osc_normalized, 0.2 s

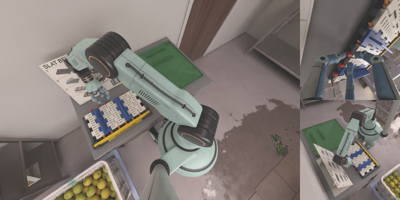R 408 290 861, -54 -1 -84, -84 0 54, 27, tips 0 -21 147, 19 11 147, -19 11 146. Base. Head -34 68. Camera 21 178 1481, 32 -21 -92, -55 -83 0

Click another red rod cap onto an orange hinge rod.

[0.010, -0.067, 0.019, -0.027, -0.016, -0.014, 0.63, 0.000, 0.000, 0.000, 0.000, 0.000, 0.000, 0.000, 0.000, 0.000, 0.000, 0.000, 0.000, 0.000, 0.000]
